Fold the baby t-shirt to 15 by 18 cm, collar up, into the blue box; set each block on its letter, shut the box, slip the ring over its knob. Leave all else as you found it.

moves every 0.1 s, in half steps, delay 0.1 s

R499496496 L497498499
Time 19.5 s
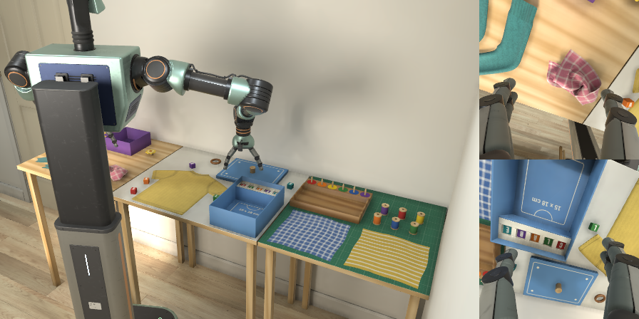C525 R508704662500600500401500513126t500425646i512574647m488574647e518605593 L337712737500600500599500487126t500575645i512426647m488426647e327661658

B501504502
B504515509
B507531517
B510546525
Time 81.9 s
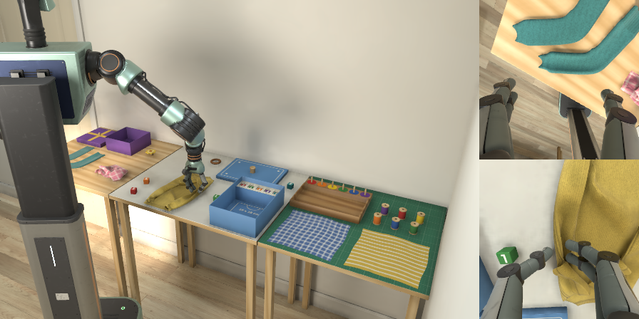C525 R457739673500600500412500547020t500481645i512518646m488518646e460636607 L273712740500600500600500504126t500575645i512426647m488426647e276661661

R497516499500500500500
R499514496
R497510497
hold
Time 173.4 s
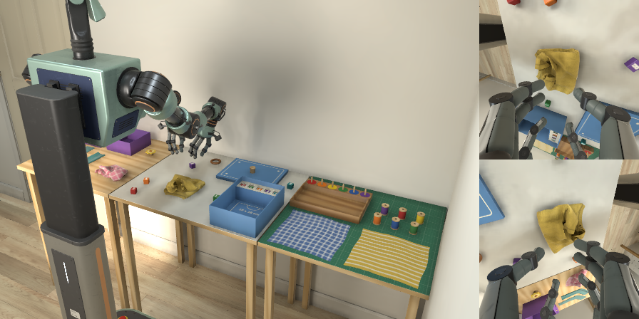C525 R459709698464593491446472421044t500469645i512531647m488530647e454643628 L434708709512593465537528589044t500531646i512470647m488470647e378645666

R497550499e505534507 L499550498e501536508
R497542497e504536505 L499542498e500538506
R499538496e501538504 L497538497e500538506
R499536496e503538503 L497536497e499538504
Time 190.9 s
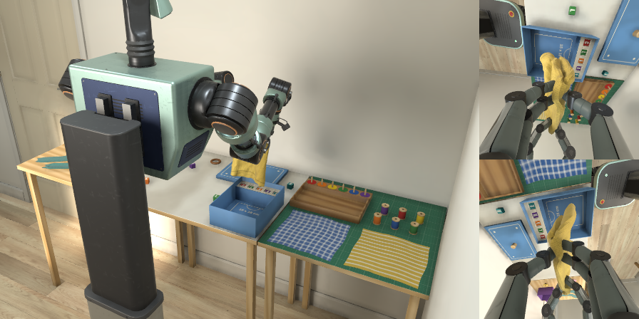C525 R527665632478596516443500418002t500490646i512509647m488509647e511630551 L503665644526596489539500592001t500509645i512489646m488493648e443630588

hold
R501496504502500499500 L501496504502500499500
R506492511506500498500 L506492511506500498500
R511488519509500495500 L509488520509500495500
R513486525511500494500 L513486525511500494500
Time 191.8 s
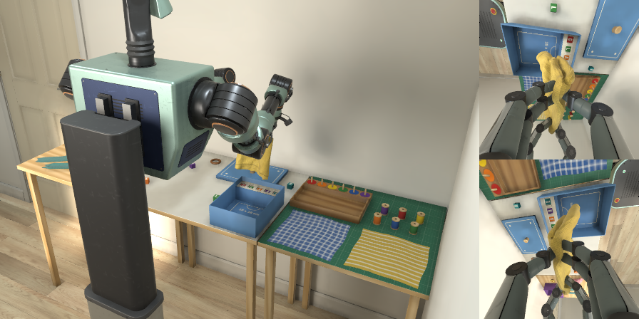C525 R531662641483595526444513418002t500489646i512509647m488509647e513627553 L508662653531595500539488591001t500509645i512490646m488493648e443626591

R518484532512500492500 L516482534514498491500
R518482534514500491500 L516482534514500493500
R516484534514500493500 L516484533513500493500
R516484534514500493500 L516484533513500493500
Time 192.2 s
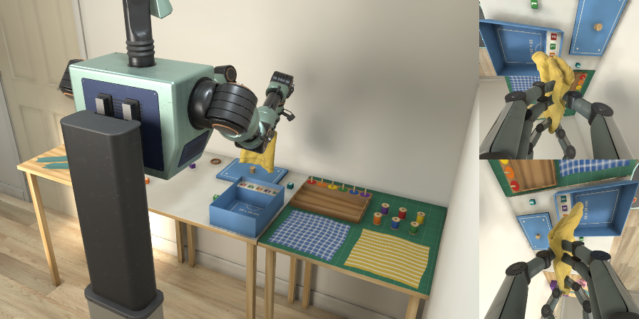C525 R535659649488593535445523420002t500489646i512509646m488509647e515624555 L512659661536593508538477590001t500509645i512490646m488493647e444623593

R516484534514500493500 L516484534514500493500
R516482534514500493500 L516482534516500492500
R518484532514500493500 L516484533514500493500
R516482533514500493500 L516482533514500491500
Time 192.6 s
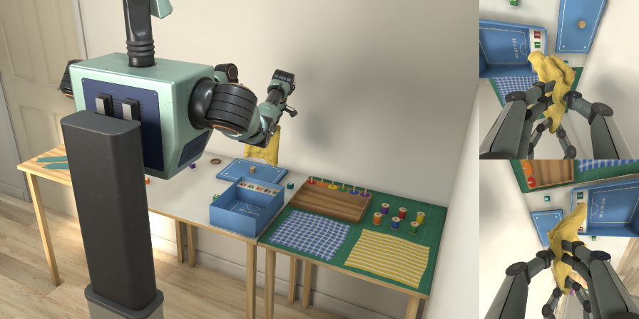C525 R539656657492590543446533422002t500489646i512509646m488509647e517620557 L516656669540590517536467587001t500509645i512490645m488493647e444620596

R515486531513500493500 L516484533512498492500
R513484529513500493500 L514486529513498493500
R510488522509500495500 L512488521511500494500
R507490514507500495500 L507490514
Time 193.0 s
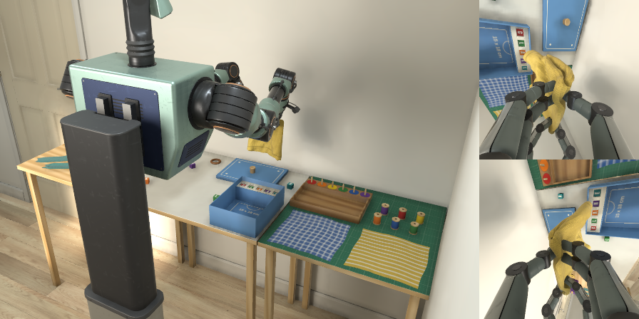C525 R542654663496586550448541425002t500489646i512509646m488509647e518616559 L519654676544586524534459585001t500509645i512490645m488493647e445616599

R504494505 L502492506504500499500
hold
R499496496502500499500
hold
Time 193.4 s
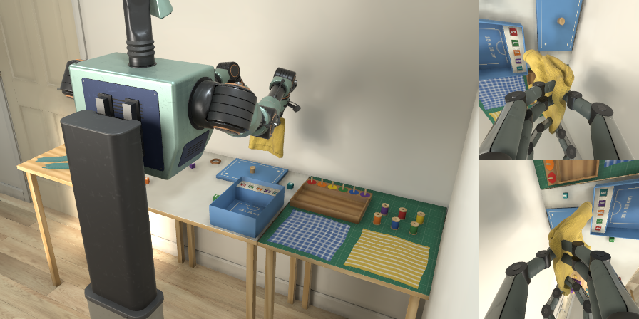C525 R544653666497585553449544426002t500489646i512509646m488509647e519614560 L520653678545585527533456583001t500509645i512490645m488493647e445614599

hold
hold
hold
R496498495
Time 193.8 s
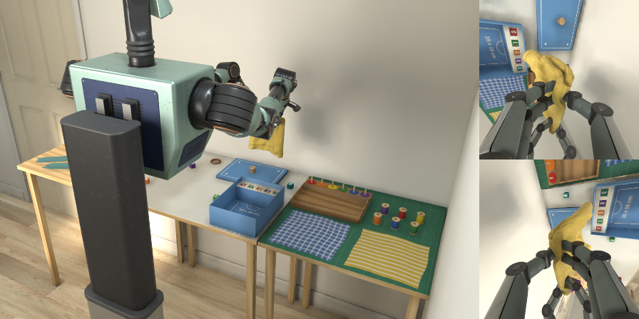C525 R544653666497585553449544426002t500489646i512509646m488509647e519614559 L520653678545585527533456583001t500509645i512490645m488493647e445614599

hold
hold
hold
R498500494 L497500497
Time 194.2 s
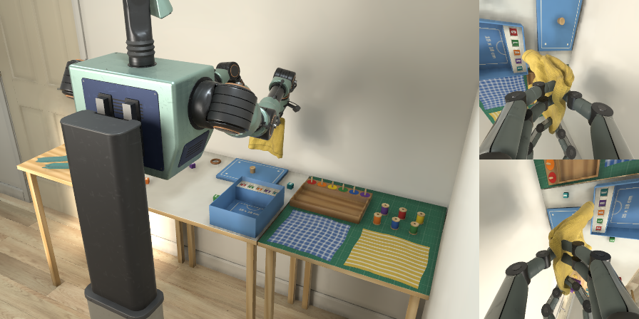C525 R543653665497585553449544427002t500489646i512509646m488509647e519615559 L520653678545585527533456583001t500509645i512490645m488493647e445614599

R499510496e506502504 L497510497e499504504
R499524496e506516504 L497524497e499520504
R499538496e504530505 L499538496e499532504
R499548496e503536503 L499548498e499538504
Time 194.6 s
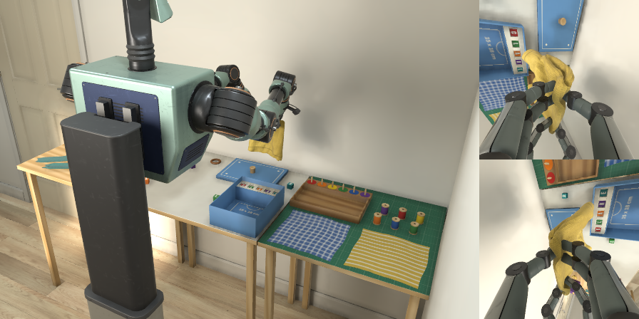C525 R543657665497585553449544426002t500489646i512509646m488509647e519617559 L520657678545585527533456583001t500509645i512490645m488493647e445617599

R499552496e503538503 L499550496e499538504
R499546496e503536503 L497548497e499538504
R496540495e503534503 L497540497e499536504
R496534495e503532503 L497534497e499532504
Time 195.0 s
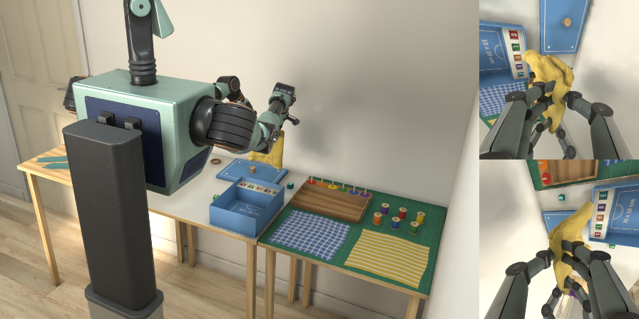C525 R544667666497585553449544426002t500489646i512509646m488509647e519626559 L520668678545585527533456583001t500509645i512490645m488493647e445626599

R496538495e503532503 L498536494e499534504
R499534496e506530504 L499534496e501532504
R499534496e506530504 L499536496e501534504
R499538496e506532504 L499538496e499534504
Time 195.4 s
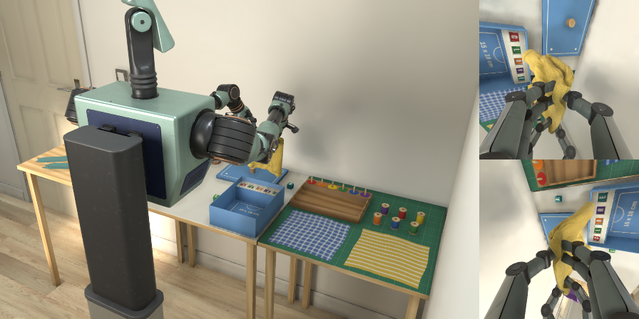C525 R543675665497585553449544426002t500489646i512509646m488509647e519635559 L520675678545585527533456583001t500509645i512490645m488493647e445634599

R499536496e506532504 L497538497e499534504
R499538496e505532502 L497538497e499534504
R499536496e505532502 L497536497e499534504
R499534496e504532505 L499532496e501534504
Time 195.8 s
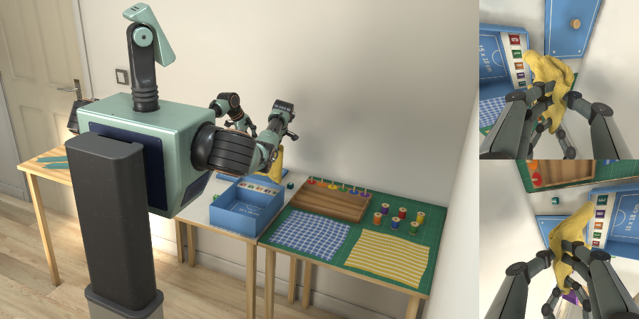C525 R543684665497585553449544426002t500489646i512509646m488509647e519643559 L520684678545585527533456583001t500509645i512490645m488493647e445642599

R499522496e504528505 L499522496e502530506
R499508496
hold
hold
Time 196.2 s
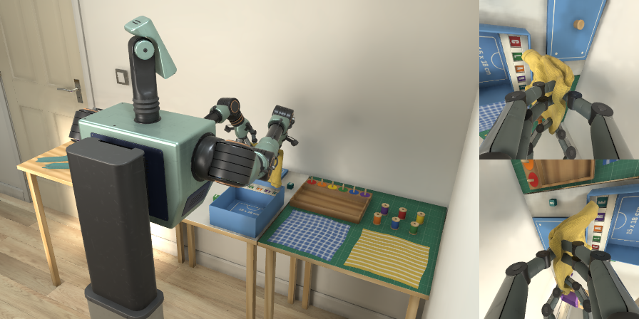C525 R544688666497585553449544427002t500489646i512509646m488509647e519650559 L520688678545585527533456583001t500509645i512490645m488493647e445649600

hold
hold
hold
hold
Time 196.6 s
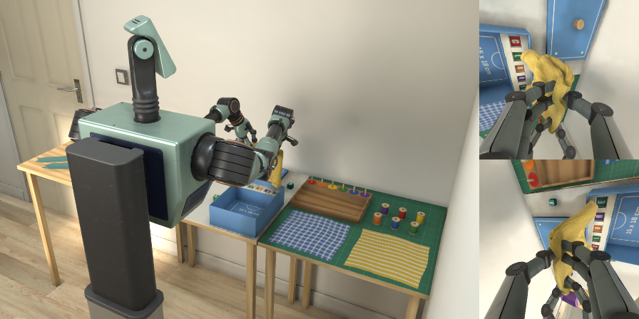C525 R543688665497585553449544426002t500489646i512509646m488509647e519650559 L520688678545585527533456583001t500509645i512490645m488493647e445649600

hold
hold
hold
hold
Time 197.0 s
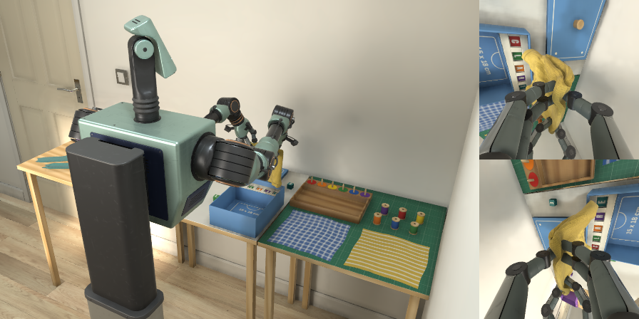C525 R543688665497585553449544426002t500489646i512509646m488509647e519649559 L520688678545585527533456583001t500509645i512490645m488493647e445649600

hold
hold
hold
hold
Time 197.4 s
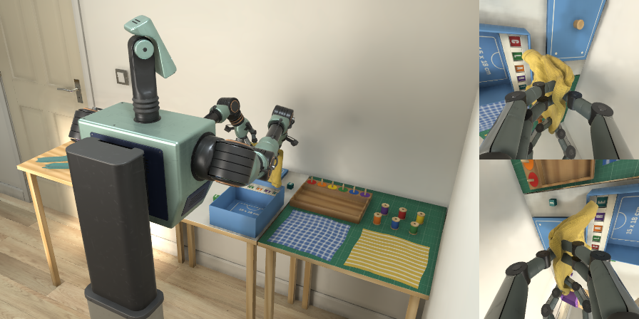C525 R543688665497585553449544426002t500489646i512509646m488509647e519650559 L520688678545585527533456583001t500509645i512490645m488493647e445649600

hold
hold
R496502495498500501500 L496502495
R495506491 L495506491498500501500
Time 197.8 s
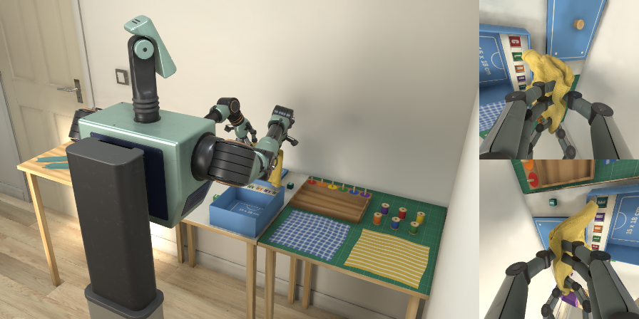C525 R543688665497585553449544426002t500489646i512509646m488509647e519650559 L520688678545585527533456583001t500509645i512490645m488493647e445649600

R494510489498500501500 L494512489
R495514487496498501500 L493514487496500501500
R492516484495498504500 L492518484494500502500
R491520482495500504500 L491518482494500502500
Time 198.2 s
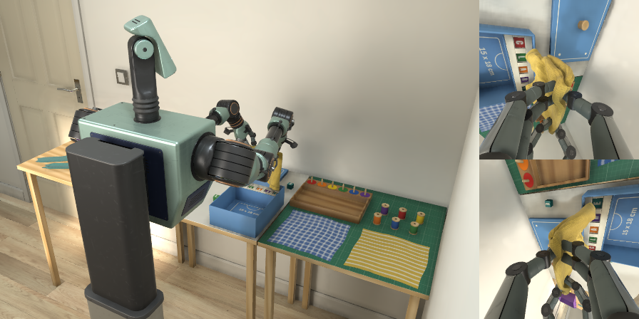C525 R543691664496586551449542425002t500489646i512509646m488509647e519650559 L519691676545586525534458584001t500509645i512490645m488493647e444651599

R490522478495500504500 L490522478494500502500
R489522476492500503500 L488522477495500504500
R487522475491500503500 L487522475493500505500
R487520475491500505500 L487520475491500505500
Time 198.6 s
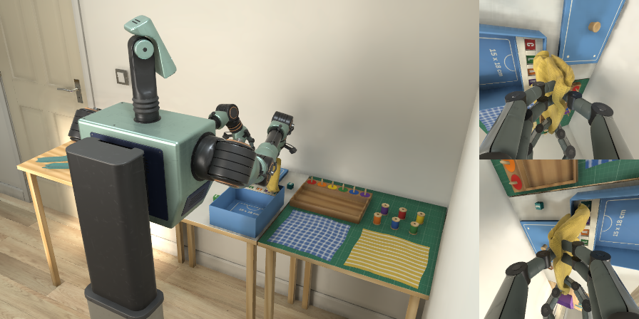C525 R541696660494588546448537423002t500489646i512509646m488509647e518653558 L518696672543588521535462586001t500509645i512490645m488493647e444654597

R486520473491500505500 L486522473489500506500
R486520473491500505500 L484518472491500505500
R484516474491500505500 L484516472491500505500
R483516470489500506500 L483516470489500506500
